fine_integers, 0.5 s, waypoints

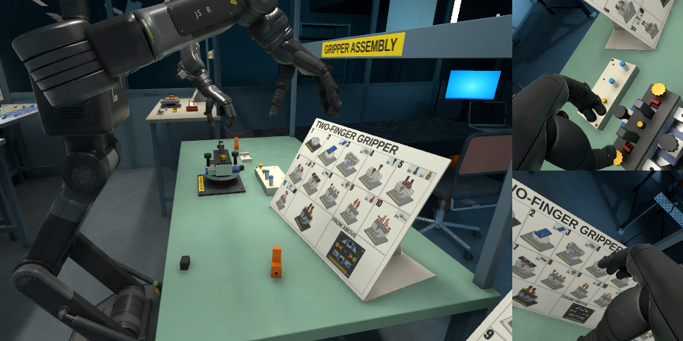R 511 -419 329, 0 0 -100, 100 0 0, 96, tips 15 -12 123, 21 106 124, 4 106 125, -13 107 122, -28 104 102. L 380 33 211, -1 0 -100, -87 49 0, 38, tips 15 -21 124, 24 -73 125, 6 -73 125, -10 -40 66, -21 -39 59. Base. Camera 296 -995 429, 19 92 -35, 98 -20 0
51062,-41907,32908,-22207,-22221,-6,9600,1496,-1199,12308,2111,10566,12424,396,10619,12530,-1254,10669,12162,-2815,10436,10222,37983,3294,21149,15866,-27065,-51,3753,1511,-2076,12433,2370,-7328,12507,628,-7330,12494,-1006,-3994,6602,-2102,-3925,5920,0,0,0

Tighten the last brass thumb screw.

51053,-41940,32911,-22212,-22222,-3,9600,1493,-1192,12310,2113,10562,12425,394,10616,12531,-1256,10666,12164,-2816,10434,10224,38119,5783,18632,24177,-20092,-39,3739,1538,-2083,12454,2368,-7333,12505,626,-7335,12490,-1010,-3986,6519,-2145,-3920,5867,-2,-9,-1
